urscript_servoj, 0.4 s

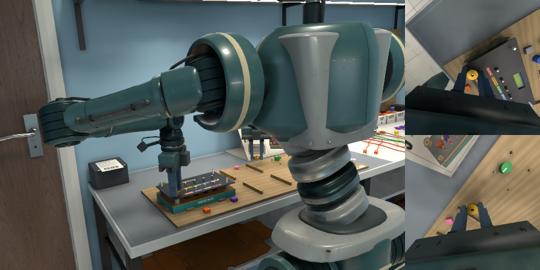R joints 69 40 -83 83 -105 82 -99, 514 -223 48, 0 0 -100, -60 -80 0, 25. L joints 70 56 -91 126 71 -83 119, 340 198 74, 0 0 -100, 73 -68 0, 25. Torso joints 416. Base. Camera -488 539 448, 86 -45 -24, -48 -88 -6
servoj([1.2130, 0.6944, -1.4568, 1.4510, -1.8327, 1.4233, -1.7356]) # right
rq_move(198) # right
servoj([1.2243, 0.9711, -1.5840, 2.2027, 1.2337, -1.4495, 2.0752]) # left
rq_move(198) # left
set_torso([0.416])
set_base([0.000, 0.000, 0.0000])

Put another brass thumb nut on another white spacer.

servoj([1.2776, 0.5491, -1.4960, 1.5668, -1.8120, 1.4924, -2.0857]) # right
rq_move(255) # right
servoj([1.2220, 0.9719, -1.5851, 2.2027, 1.2325, -1.4459, 2.0752]) # left
rq_move(254) # left
set_base([0.000, 0.000, -0.0001])
